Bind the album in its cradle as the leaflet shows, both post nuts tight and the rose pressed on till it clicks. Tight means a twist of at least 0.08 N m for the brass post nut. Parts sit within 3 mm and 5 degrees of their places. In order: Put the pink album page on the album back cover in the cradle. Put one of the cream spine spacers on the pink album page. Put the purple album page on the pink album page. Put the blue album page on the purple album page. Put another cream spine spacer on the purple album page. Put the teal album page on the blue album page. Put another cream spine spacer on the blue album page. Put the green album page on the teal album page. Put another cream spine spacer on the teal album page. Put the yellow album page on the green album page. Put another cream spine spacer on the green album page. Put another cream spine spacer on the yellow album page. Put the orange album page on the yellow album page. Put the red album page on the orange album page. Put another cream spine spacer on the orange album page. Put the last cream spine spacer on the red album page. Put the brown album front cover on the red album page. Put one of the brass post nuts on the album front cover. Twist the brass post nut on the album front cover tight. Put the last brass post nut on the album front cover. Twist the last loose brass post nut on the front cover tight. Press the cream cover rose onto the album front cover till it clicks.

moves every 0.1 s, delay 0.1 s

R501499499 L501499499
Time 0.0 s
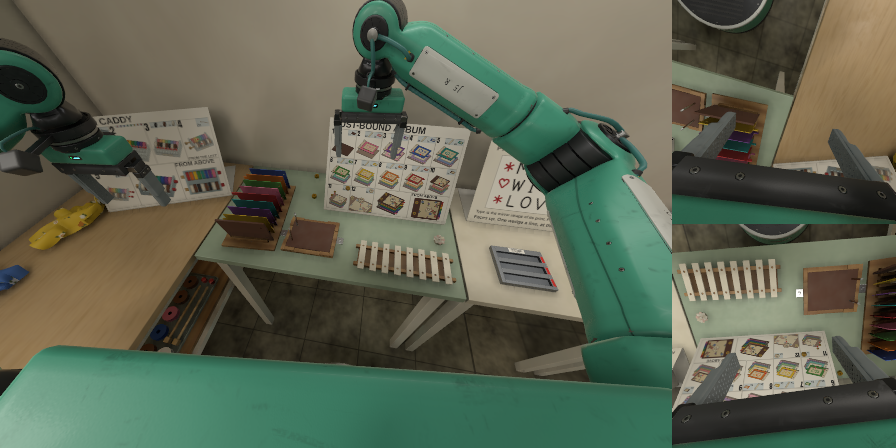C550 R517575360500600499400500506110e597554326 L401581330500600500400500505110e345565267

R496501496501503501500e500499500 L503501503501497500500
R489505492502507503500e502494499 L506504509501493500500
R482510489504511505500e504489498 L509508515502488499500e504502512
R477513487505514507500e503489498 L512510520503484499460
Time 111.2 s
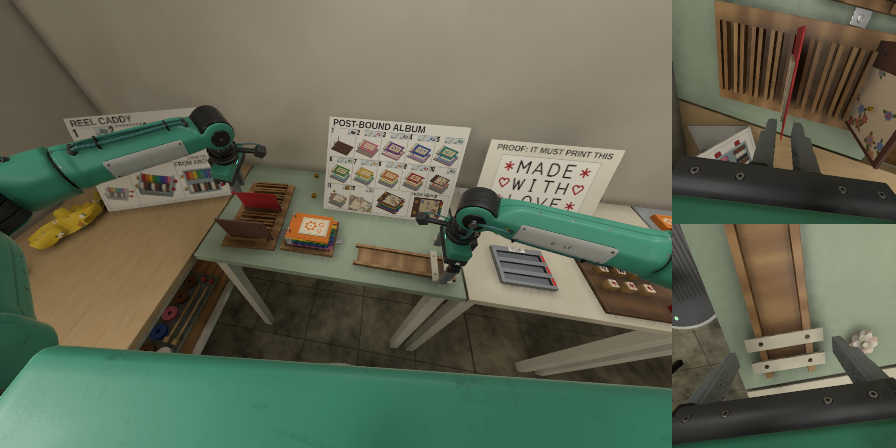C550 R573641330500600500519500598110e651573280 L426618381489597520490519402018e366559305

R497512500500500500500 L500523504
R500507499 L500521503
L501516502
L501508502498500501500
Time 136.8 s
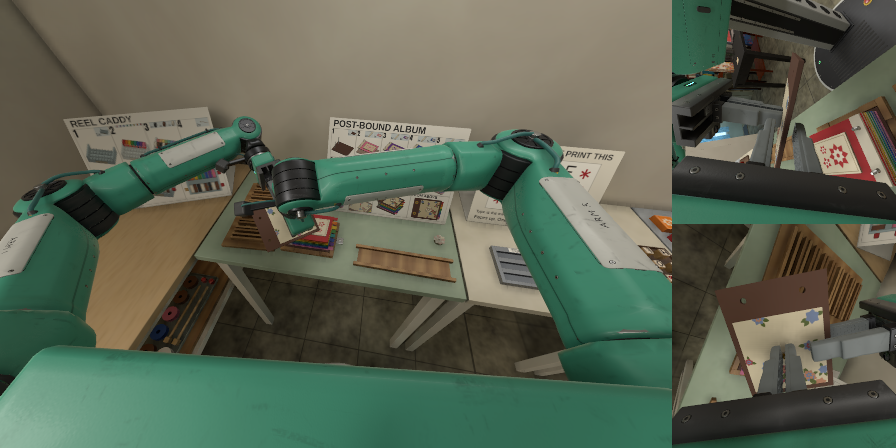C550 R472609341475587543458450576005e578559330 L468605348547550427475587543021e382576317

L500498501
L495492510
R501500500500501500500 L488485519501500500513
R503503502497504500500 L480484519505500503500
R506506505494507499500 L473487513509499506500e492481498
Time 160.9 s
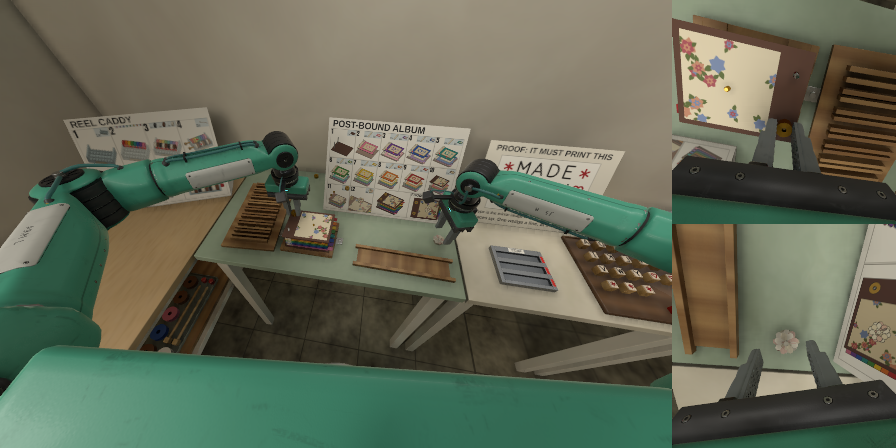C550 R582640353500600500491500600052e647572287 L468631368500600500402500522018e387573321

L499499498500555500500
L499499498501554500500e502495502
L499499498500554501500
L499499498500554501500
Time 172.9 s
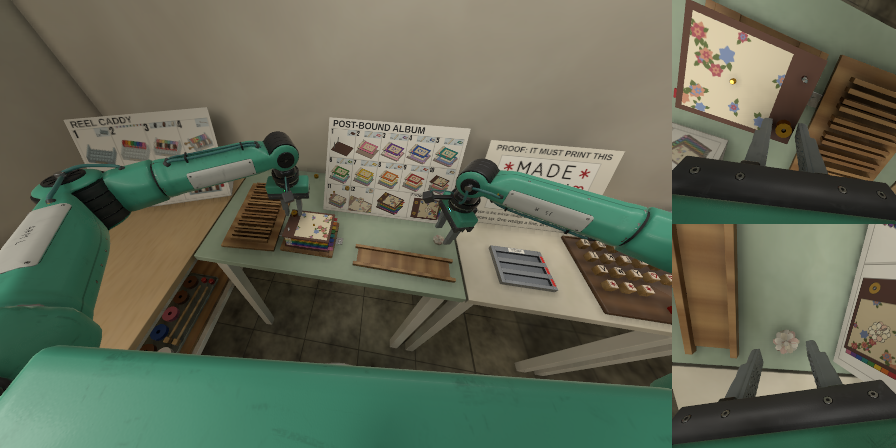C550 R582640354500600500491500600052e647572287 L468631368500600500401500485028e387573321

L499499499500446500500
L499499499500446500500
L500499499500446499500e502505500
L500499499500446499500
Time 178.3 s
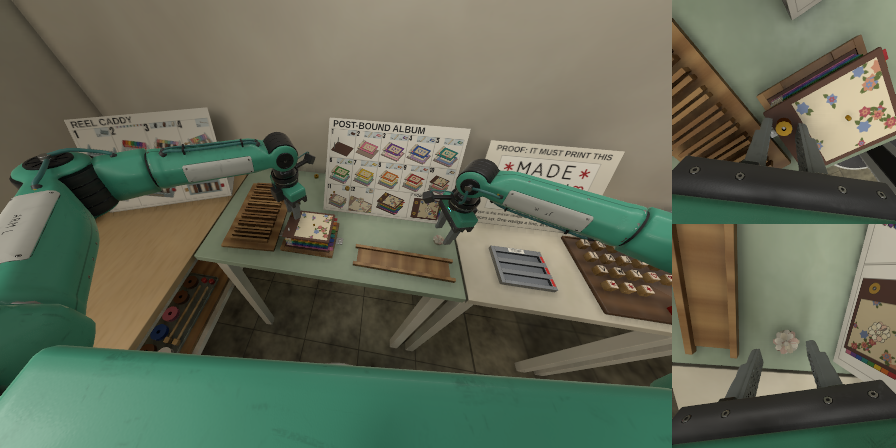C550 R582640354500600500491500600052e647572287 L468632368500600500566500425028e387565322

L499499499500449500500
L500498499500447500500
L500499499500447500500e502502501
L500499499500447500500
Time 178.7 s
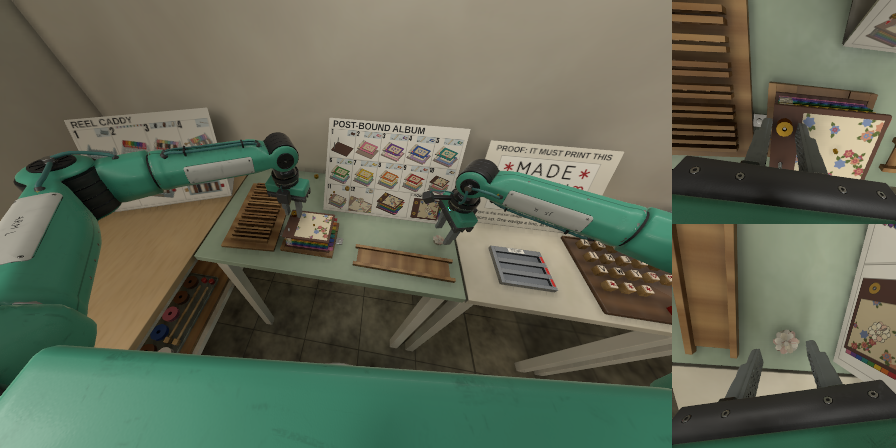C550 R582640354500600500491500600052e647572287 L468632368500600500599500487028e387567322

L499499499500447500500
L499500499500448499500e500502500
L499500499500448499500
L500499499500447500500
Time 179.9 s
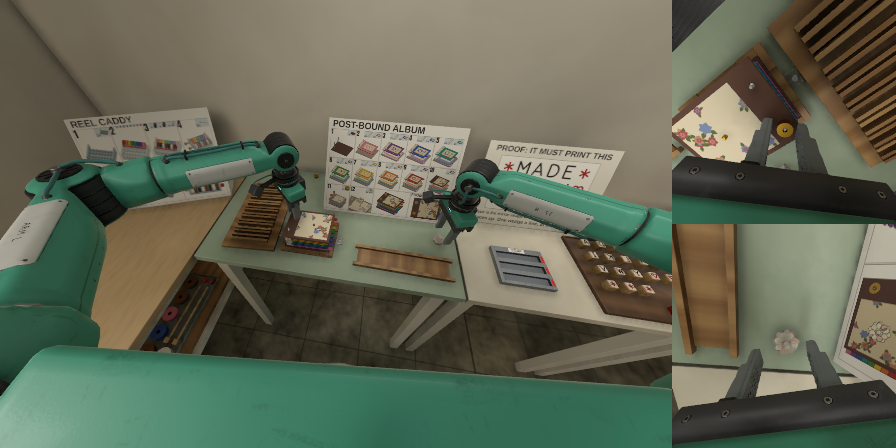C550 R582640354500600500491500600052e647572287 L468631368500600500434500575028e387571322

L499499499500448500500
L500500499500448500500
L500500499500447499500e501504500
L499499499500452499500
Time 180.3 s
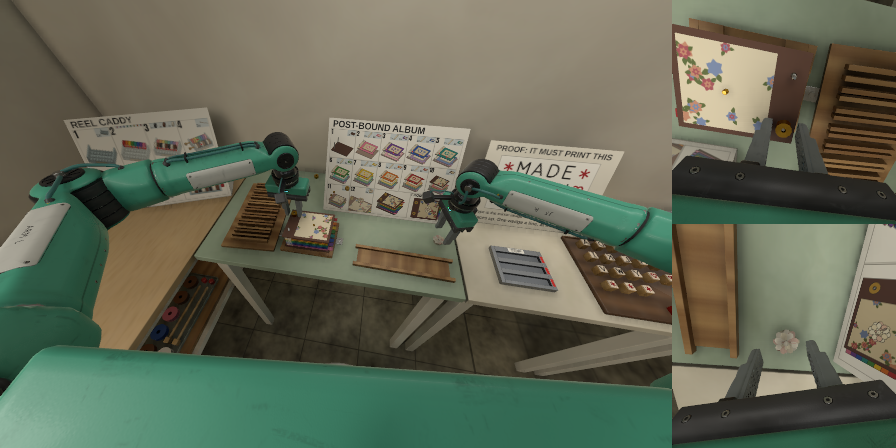C550 R582640354500600500491500600052e647572287 L468632368500600500400500504028e387573321

L499498499500472500500
L500499499500491500500
hold
L499500499500500500485
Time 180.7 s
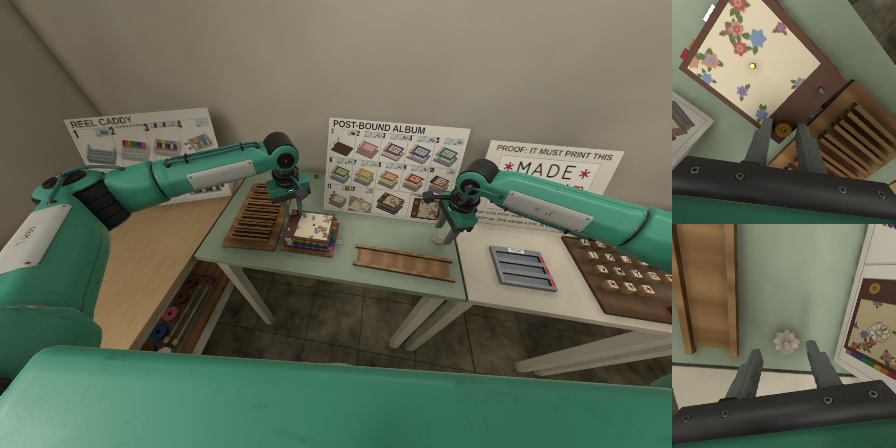C550 R582640354500600500491500600052e647572287 L468631368500600500408500460028e387574321

L499499499
hold
hold
L499499499500506500500
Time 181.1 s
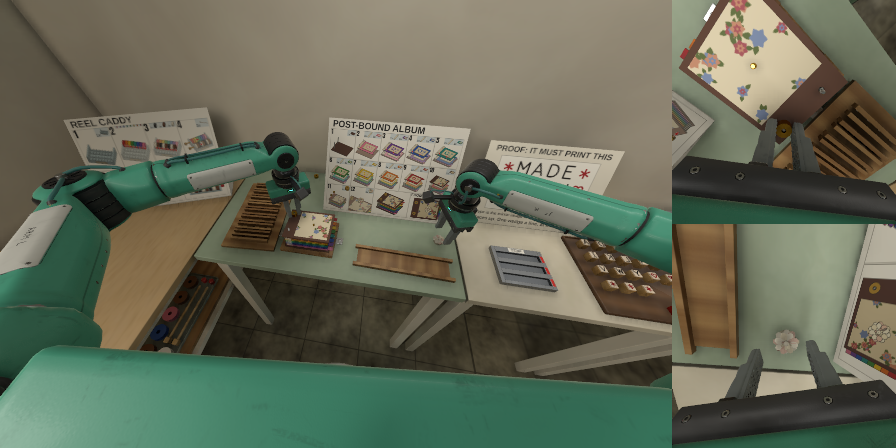C550 R582640354500600500491500600052e647572287 L468632368500600500408500460018e387574321

L499499499500525500500
L499499499500543500500
L499499499500551500500e501493502
L499499499500553500500
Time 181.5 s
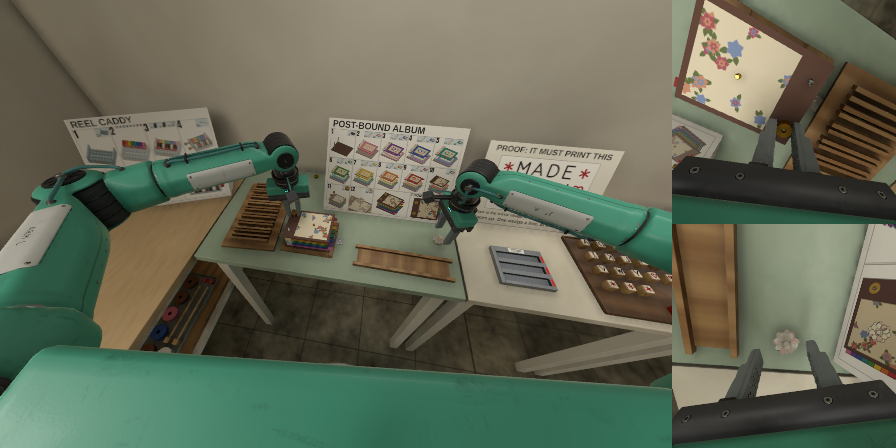C550 R582640354500600500491500600052e647572287 L468632368500600500401500485018e387573321

L500499499501553500500
L500499499501552500500
L500499499500552500500e502495502
L500499499500553501500
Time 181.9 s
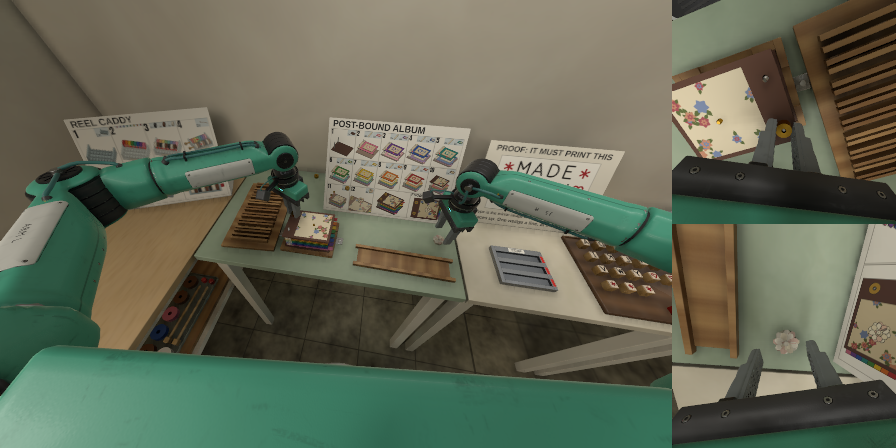C550 R582640354500600500491500600052e647572287 L468631368500600500420500560018e387571322

L500499499501553501500
L500499499500553500500
L500499499500553500500e502495502
L500499498501552500500
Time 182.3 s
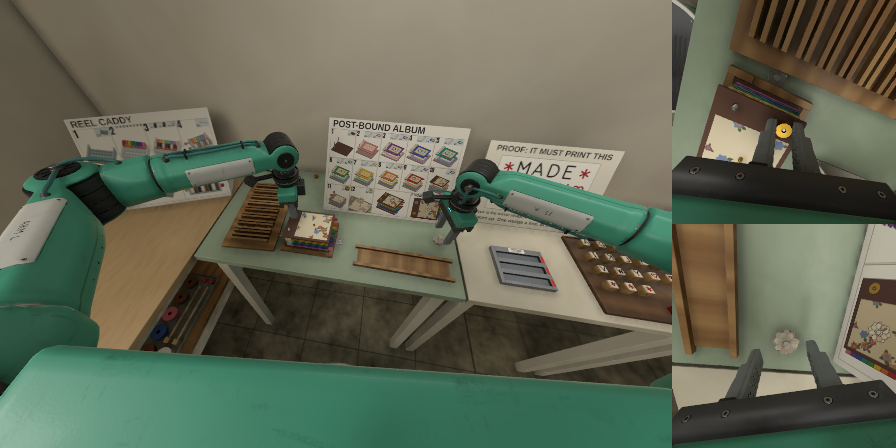C550 R582640354500600500491500600052e647572287 L468632368500600500499500600018e387570322

L500499498500552500500
L499499498500553500500
L499499498500553500500e501496501
L499499498500552500500
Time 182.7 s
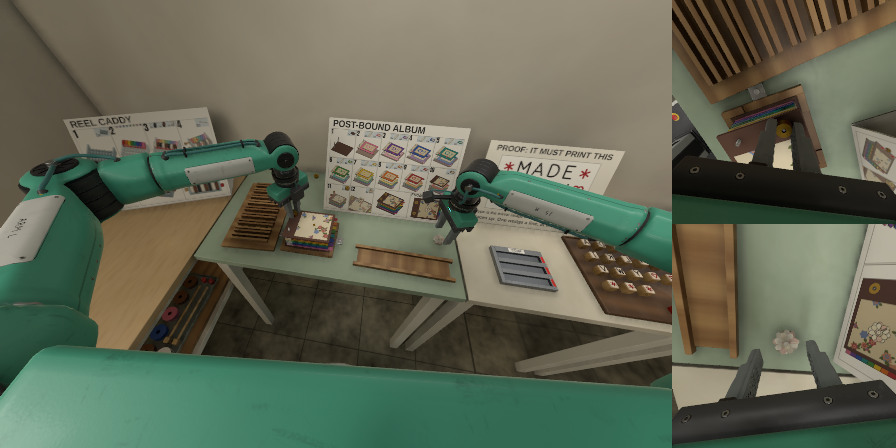C550 R582640353500600500491500600052e647572287 L468631368500600500571500570018e387568322

L499499498500552500500
L499500498500553500500e501497501
L499500498500553500500
L499499498500552501500
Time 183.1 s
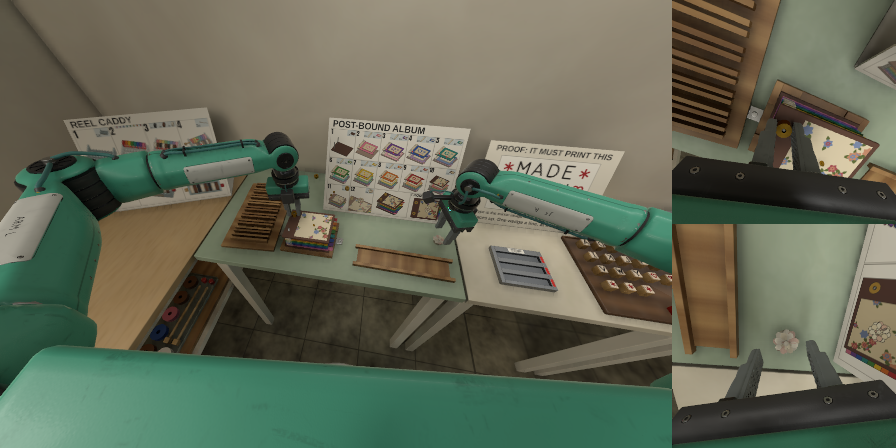C550 R582640353500600500491500600052e647572287 L468632368500600500600500508018e387566322

L499499498500552501500
L499499498500548500500e501496501
L498499498500529500500
hold
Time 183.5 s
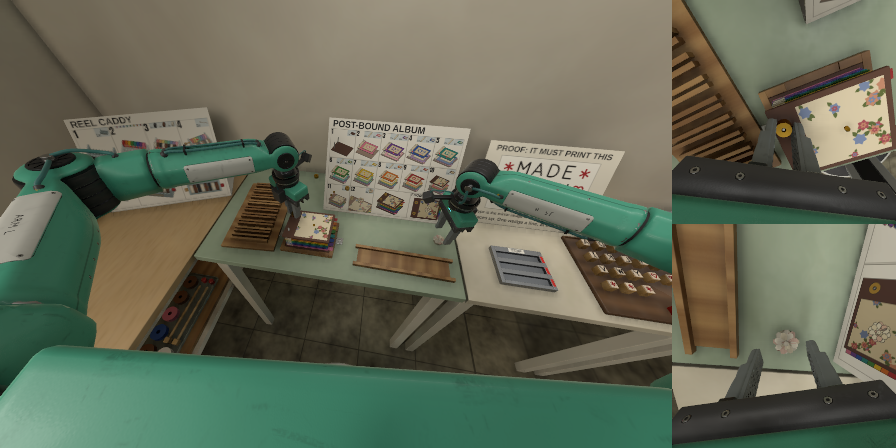C550 R582640353500600500491500600052e647572287 L468632368500600500570500429018e387565322

hold
hold
L500499499500500500515
L500499499500500500510
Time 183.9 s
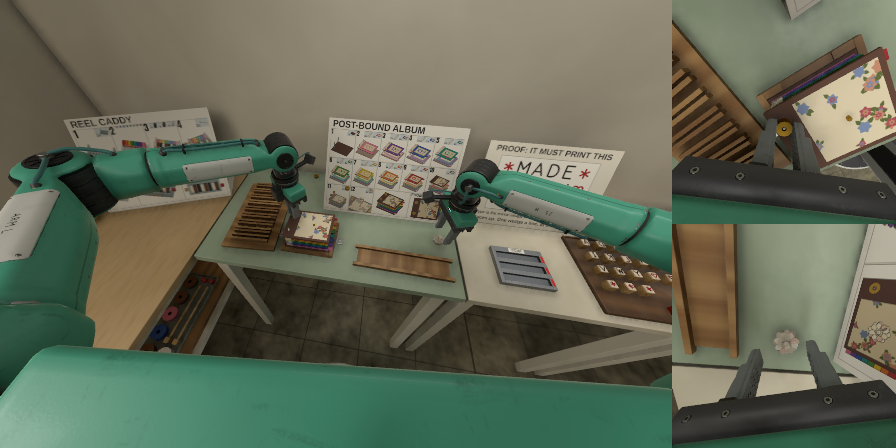C550 R582640354500600500491500600052e647572287 L468632368500600500564500423018e387564322

hold
hold
L499499499500499500500
L499499499500484500500
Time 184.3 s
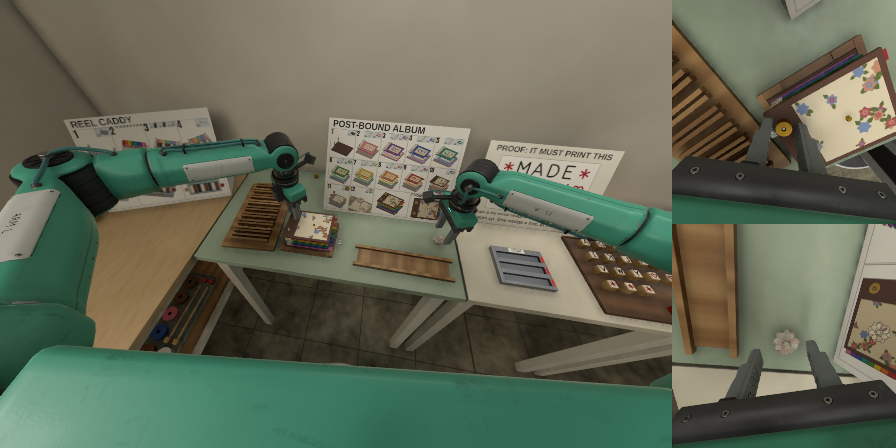C550 R582640354500600500491500600052e647572287 L468632368500600500564500423028e387564323

L500499499500465500500
L500500499500455500500
L499500499500453500500e502502501
L499499499500453500500
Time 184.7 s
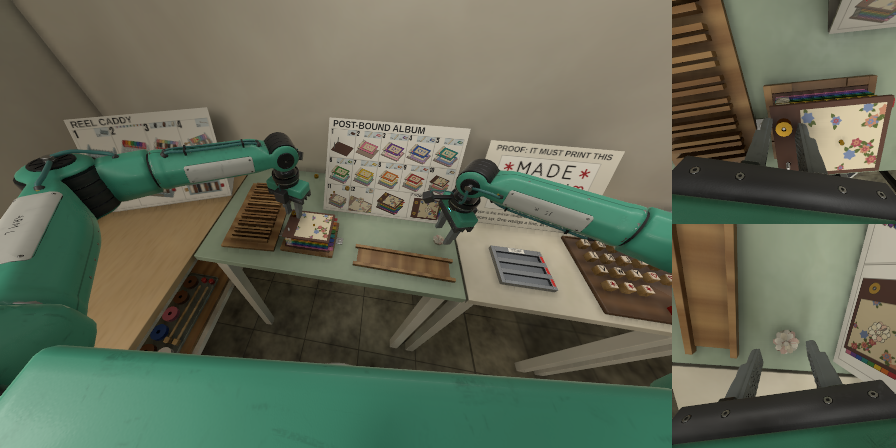C550 R582640354500600500491500600052e647572287 L468632368500600500591500458028e387566323

L499498499500454500500
L500499499500454500500
L500499500500453500500e502502501
L500500499500453500500
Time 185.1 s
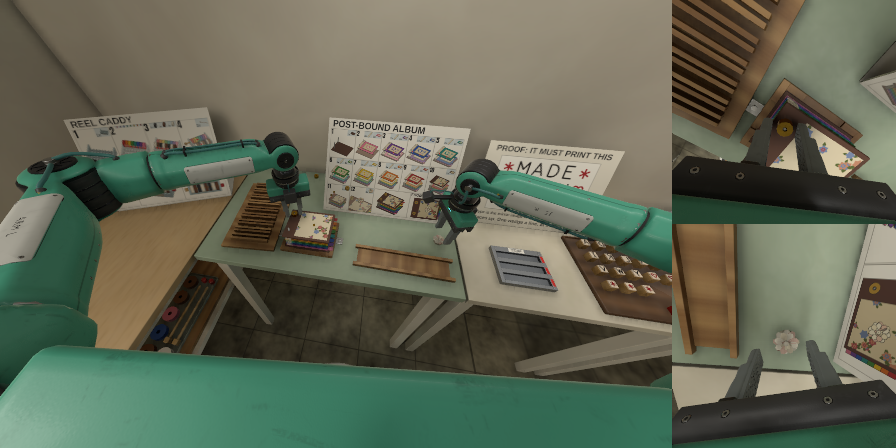C550 R582640354500600500491500600052e647572287 L468632368500600500593500536028e387567322

L499499499500454500500
L499499499500469500500
hold
L500499499500498500500
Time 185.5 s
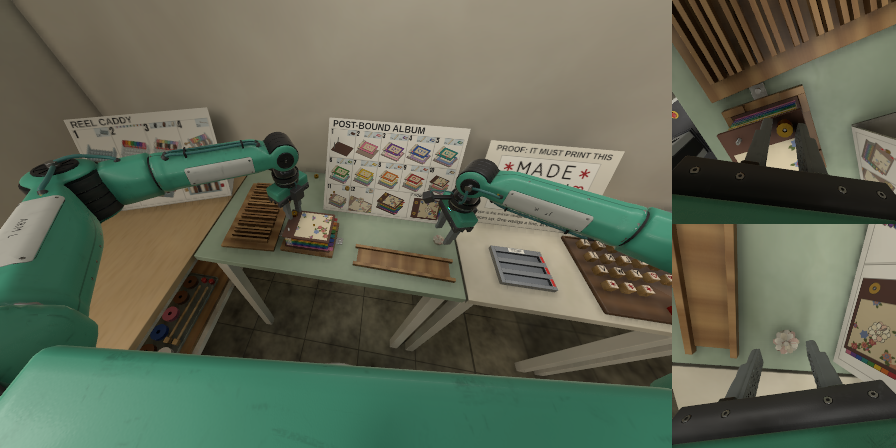C550 R582640354500600500491500600052e647572287 L468632368500600500562500578028e387568322

L500499499500500500472
hold
hold
hold
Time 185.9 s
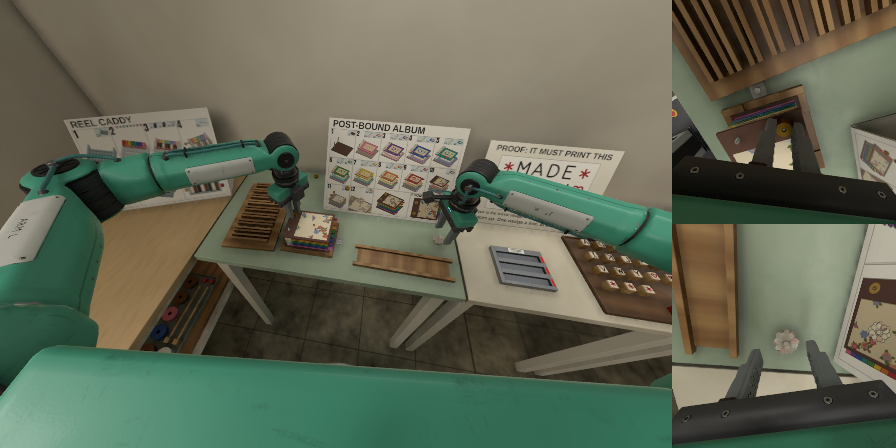C550 R582640354500600500491500600052e647572287 L468632368500600500561500579018e387568322

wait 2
L499500498500510500500
L499500498500521500500
L499499498500525500500e501496501
L499499498500525500500
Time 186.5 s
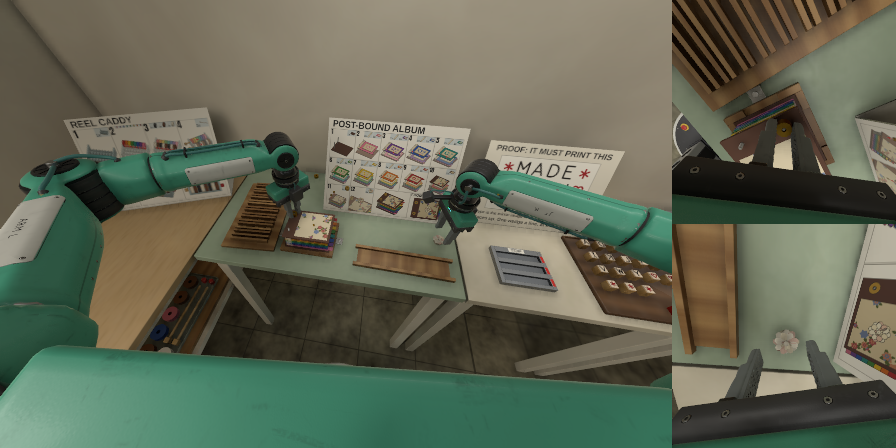C550 R582640354500600500491500600052e647572287 L468632368500600500575500566018e387568322

L499500499500526500500
L499500499500525500500
L499499498500518500500
L499499498500511500500
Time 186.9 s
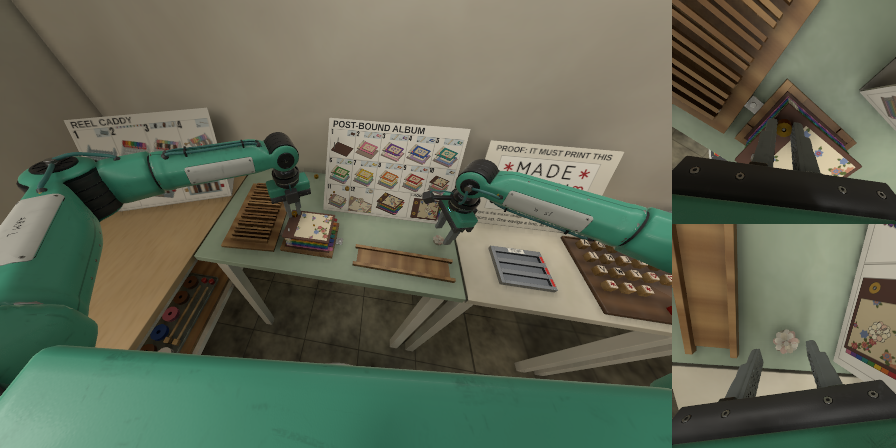C550 R582640354500600500491500600052e647572287 L468632368500600500592500538017e387567322

L499500499500509500500
L499500499500509500500
L499499499500509500500
L499499499500500500500
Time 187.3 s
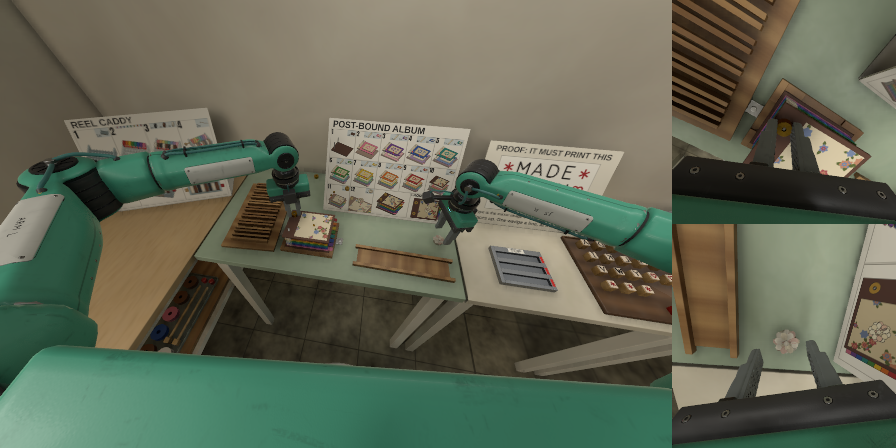C550 R582640354500600500491500600052e647572287 L468632368500600500597500524017e387567322

hold
hold
hold
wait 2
L500499499500505500500
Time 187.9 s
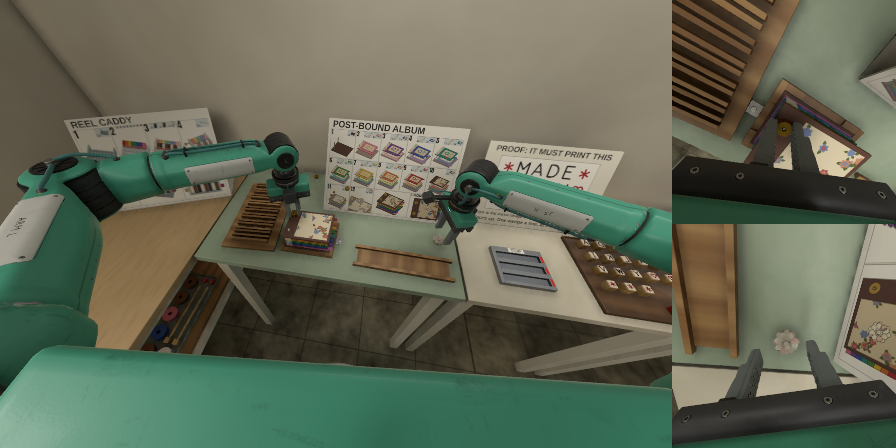C550 R582640354500600500491500600052e647572287 L468632368500600500597500524017e387567322

L500499499500510500500
L499499499500508500500
hold
hold
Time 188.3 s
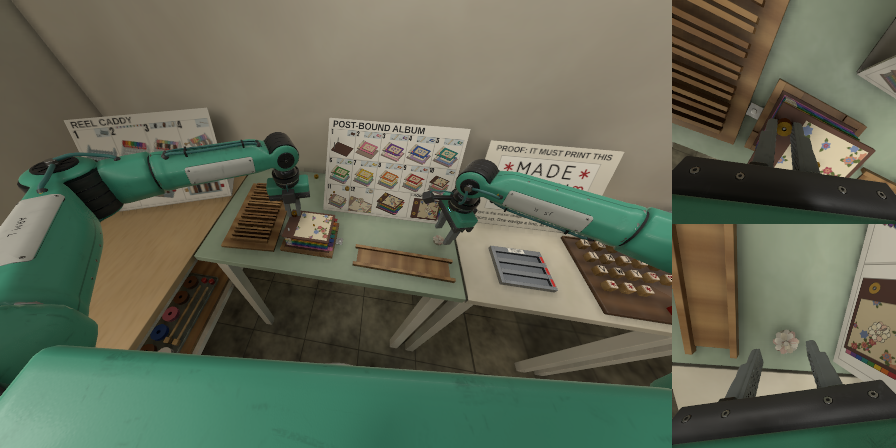C550 R582640354500600500491500600052e647572287 L468632368500600500599500516017e387567322

L499499499500502500514
L499499499500502500511
hold
hold
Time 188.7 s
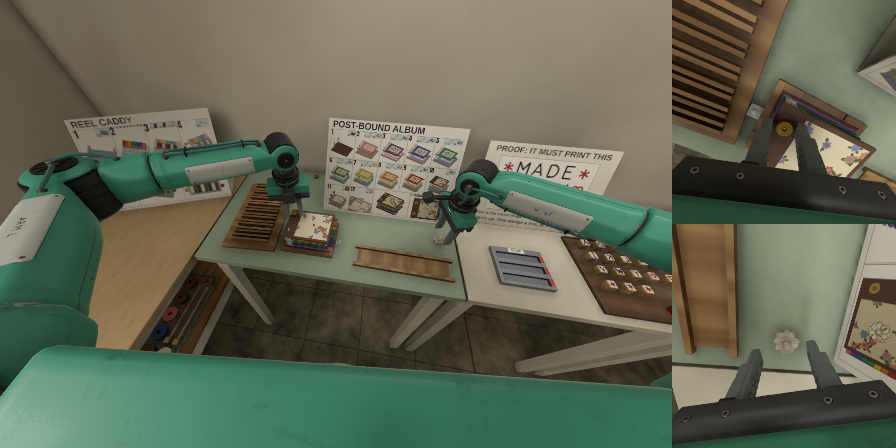C550 R582640354500600500491500600052e647572287 L468632368500600499599500515028e387567322

L500499499500496500500
L500499499500477500500
L500500499500458500500
L499500499500449500500e502502501
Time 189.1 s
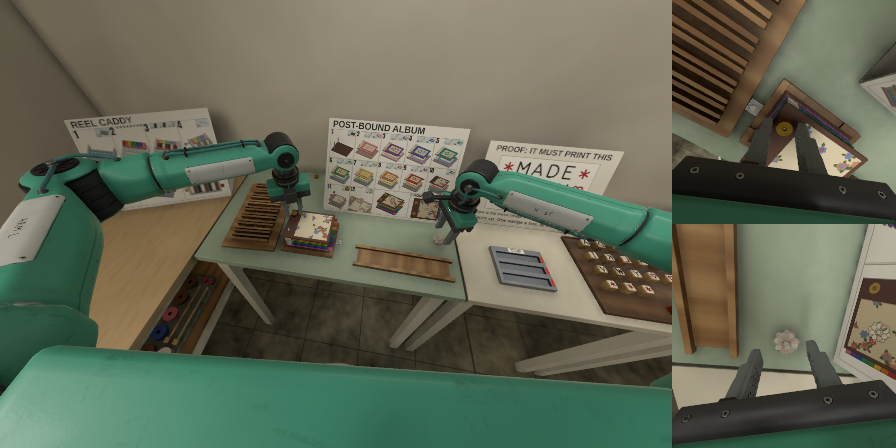C550 R582640354500600500491500600052e647572287 L468632368500600499596500529028e387568322

L499499499500447500500
L499498499500447500500
L500499499500448500500
L500499499500448500500e502502501
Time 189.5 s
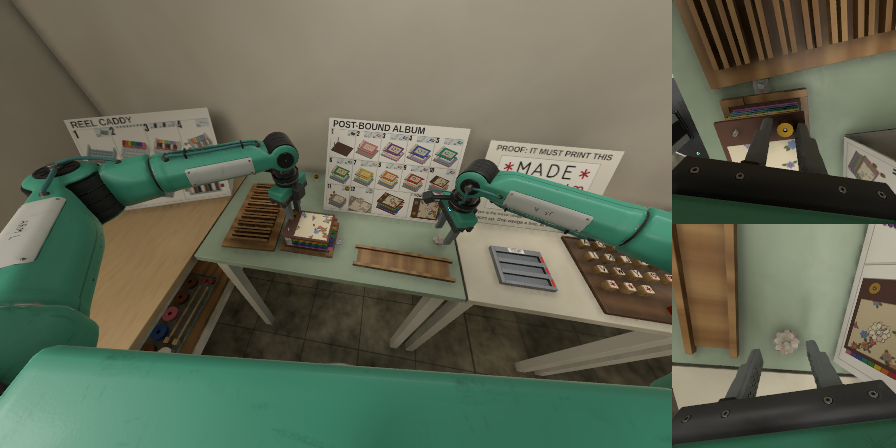C550 R582640354500600500491500600052e647572287 L468632368500600500537500593028e387569322

L500497499500451500500
L499486501500468500500
L499477505500487499506
L499480519502491497500
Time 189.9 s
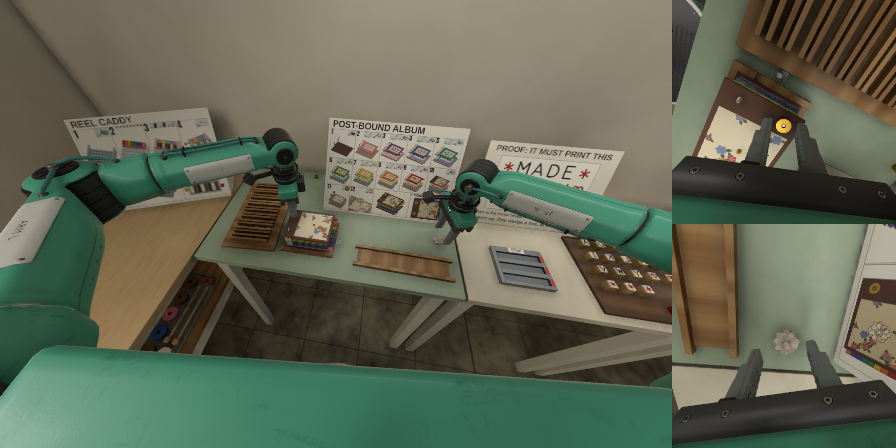C550 R582640354500600500491500600052e647572287 L468628368500600500480500598031e387569322

L498490533504486495500
L498498540504484495500
L498502541504483495500e511502506
L500503540505483494500e511501506
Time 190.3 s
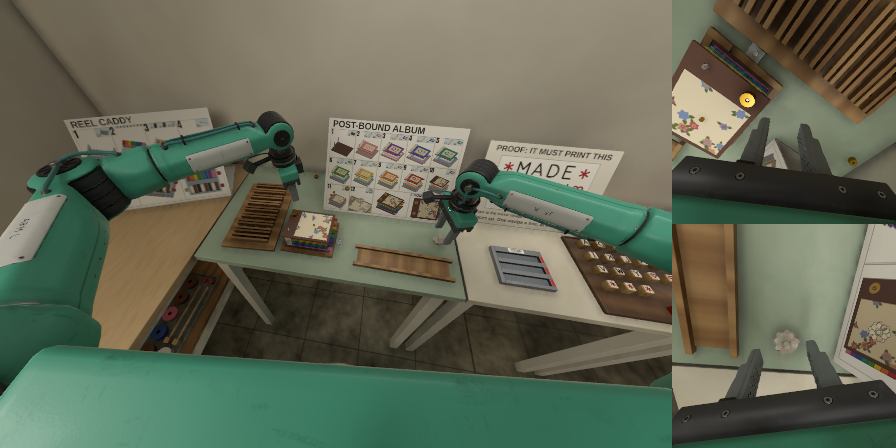C550 R582640354500600500491500600052e647572287 L467624383506600505460498592034e389568323

L501504540505483494500
L504505540505483494500
L507506540505483494500
L509507539505483495500
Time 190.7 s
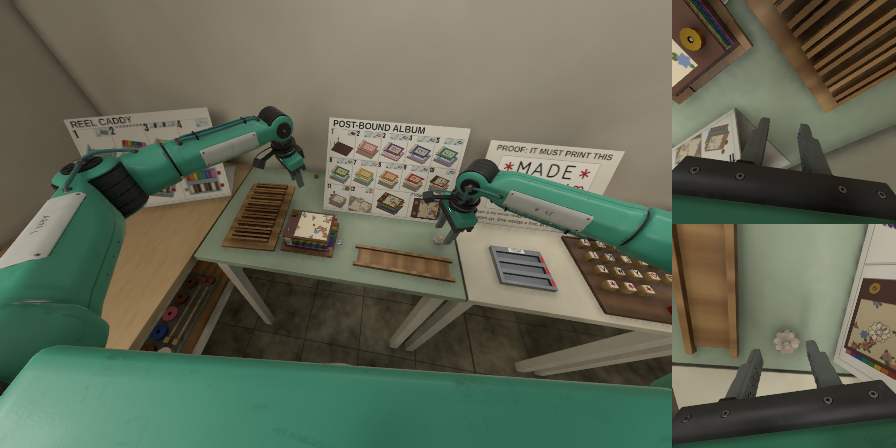C550 R582640354500600500491500600052e647572287 L468627401512598514437497578034e395570326

L511507538506483495500
L514508537506483494500
L515510537505483494500e535506511
L516513537505484495500
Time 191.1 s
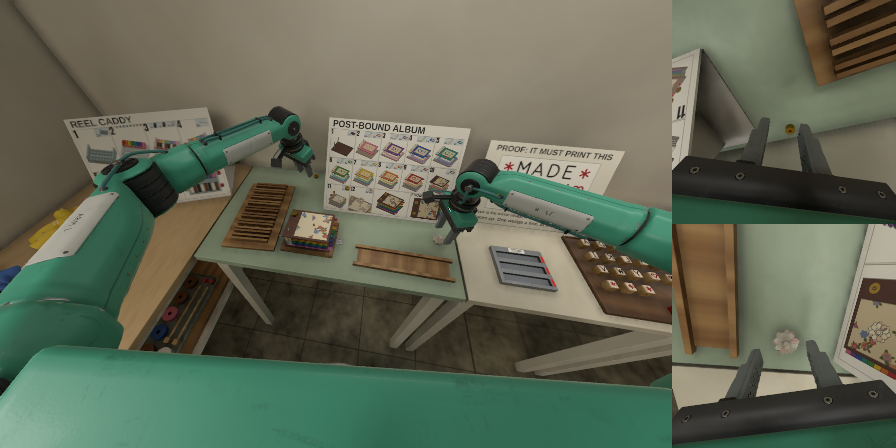C550 R582640353500600500491500600052e647572287 L473631419515596525419498558034e406573330

L515516536505486496500
L512520525503491497500
L507519514502496499500
L502512505
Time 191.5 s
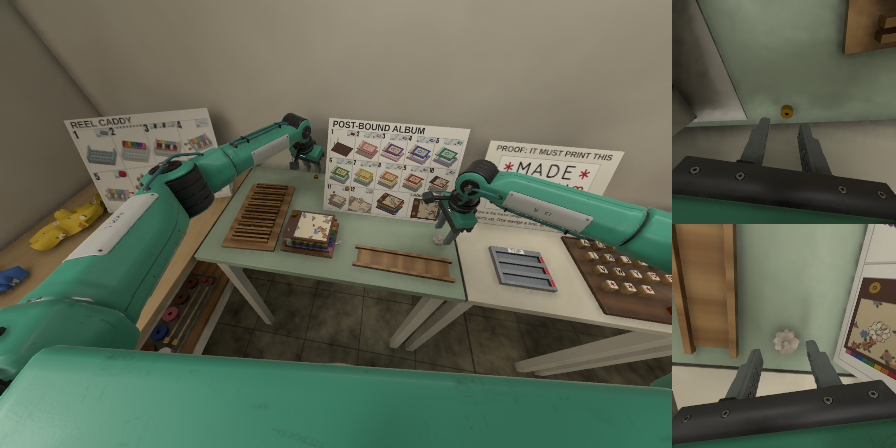C550 R582640353500600500491500600052e646572287 L479639432515594531410500543034e422577334

hold
hold
hold
L499507501501499499500
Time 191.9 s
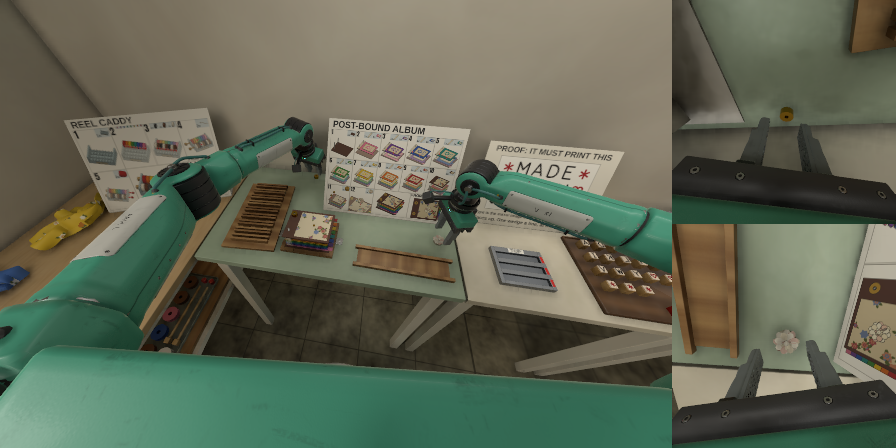C550 R582640353500600500491500600052e647572287 L479641433515593532410500543034e425579334

L499515503500498499500
L500516503
L500512502
L500506500
